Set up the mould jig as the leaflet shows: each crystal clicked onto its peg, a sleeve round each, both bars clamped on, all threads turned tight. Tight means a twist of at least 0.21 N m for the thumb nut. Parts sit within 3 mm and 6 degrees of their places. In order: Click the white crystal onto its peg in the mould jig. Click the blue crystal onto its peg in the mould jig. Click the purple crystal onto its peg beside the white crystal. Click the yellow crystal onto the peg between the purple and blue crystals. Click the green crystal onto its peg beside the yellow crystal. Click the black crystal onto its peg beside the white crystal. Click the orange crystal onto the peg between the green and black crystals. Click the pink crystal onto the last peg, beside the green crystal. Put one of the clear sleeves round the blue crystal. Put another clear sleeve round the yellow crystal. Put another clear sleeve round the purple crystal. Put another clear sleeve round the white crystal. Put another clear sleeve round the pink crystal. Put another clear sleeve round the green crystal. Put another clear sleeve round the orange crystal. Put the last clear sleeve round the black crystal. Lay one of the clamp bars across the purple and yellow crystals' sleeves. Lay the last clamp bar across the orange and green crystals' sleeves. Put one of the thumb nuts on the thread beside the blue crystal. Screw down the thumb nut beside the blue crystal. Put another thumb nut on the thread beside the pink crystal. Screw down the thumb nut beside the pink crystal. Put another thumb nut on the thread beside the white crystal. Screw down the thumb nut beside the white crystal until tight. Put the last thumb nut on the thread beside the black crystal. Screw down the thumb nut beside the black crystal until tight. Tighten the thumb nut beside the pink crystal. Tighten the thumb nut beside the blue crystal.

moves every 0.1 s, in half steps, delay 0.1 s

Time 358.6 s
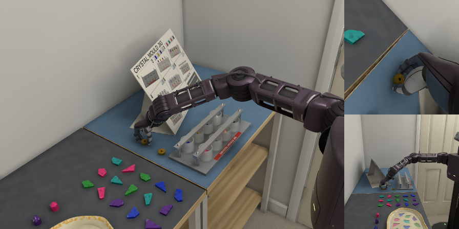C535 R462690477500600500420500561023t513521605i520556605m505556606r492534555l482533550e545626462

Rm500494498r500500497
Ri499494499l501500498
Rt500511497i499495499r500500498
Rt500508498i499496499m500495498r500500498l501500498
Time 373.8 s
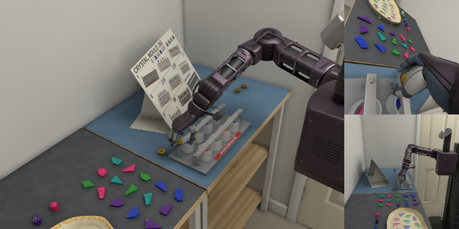C535 R498672452499600500404499471039t513515604i520563605m507569606r491534556l482533550e572610498

R441502509t499500500m499494498
R465500451m500499500
R506498424
R546498446
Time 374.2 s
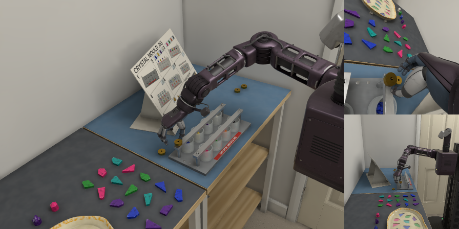C535 R489673456500600500404500471037t510514604i520564605m505563605r491534556l482533550e567612495

R562498489t509507501
R534500546t504503500e542494532
R493500574t501501500e528502521
R455502552m498494499e488506492
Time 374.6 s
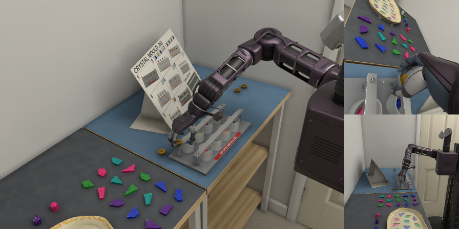C535 R498673452499600500404499471039t513515605i520563605m507569606r491534556l482533550e572609498

R441502509m499493498
R465500451m500498499
R506498424
R546498446t502501500m500501500
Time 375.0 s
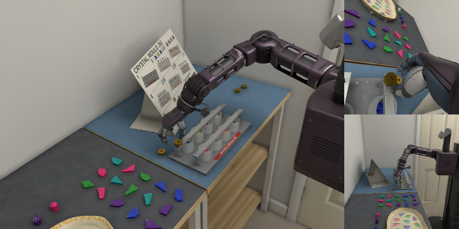C535 R489673456500600500404500471037t511514604i520564605m505563605r491534556l482533550e567611495

R561498490t509507500
R534500546t503503500
R493500574t501501500
R455502552t499500500e491510496
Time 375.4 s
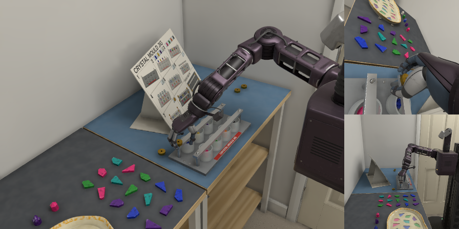C535 R498673452499600500404499471039t513515604i520563605m507569606r491534556l482533550e572609498

R441502509m499494499e460508471
R468500450m500498500e457494463
R507498422
R546498446m500500501
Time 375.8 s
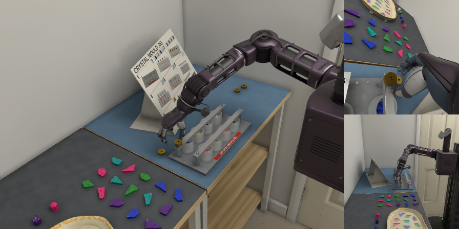C535 R489673456500600500404500471037t510514604i520564605m505563605r491534556l482533550e567610494

R559498491t509507501m500501500
R533500548t503503500
R493500574t501501500
R455502552m498494499
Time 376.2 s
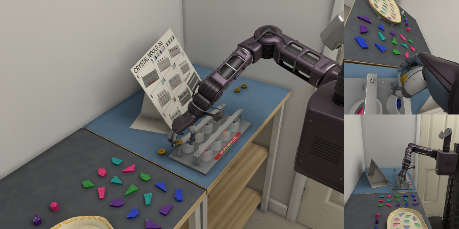C535 R498673452499600500404499471039t513515605i520563605m507569606r491534556l482533550e572607497

R441502509m499494499e462508472
R467500452m500498500
R506498424
R546498446t502501500
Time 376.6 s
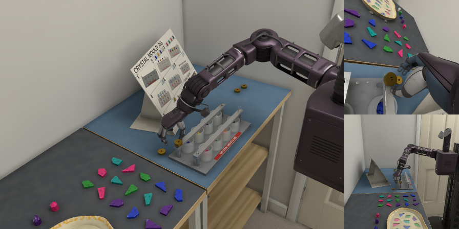C535 R489673456500600500404500471037t511514604i520564605m505563605r491534556l482533550e567609494

R560498488t508507500m500501500
R534498546
R493500574t501501500
R455502552m498494499e491510496
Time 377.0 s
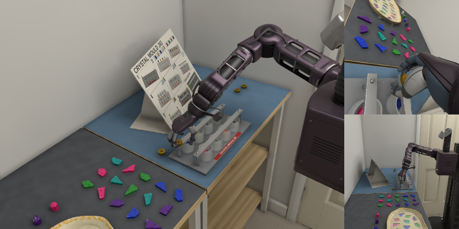C535 R498673452499600500404499471039t513515604i520563605m507569606r491534556l482533550e571606497

R442502507t499500500e462508472
R465500451t499500500
R506500424
R546498446
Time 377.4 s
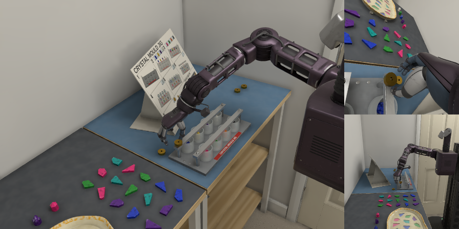C535 R489673456500600500404500471037t511514604i520564605m505563605r491534556l482533550e567608493

R561498490t509507501
R534500546m500501500e541494531
R496500573t501501500e526500520
R469502559m499494499
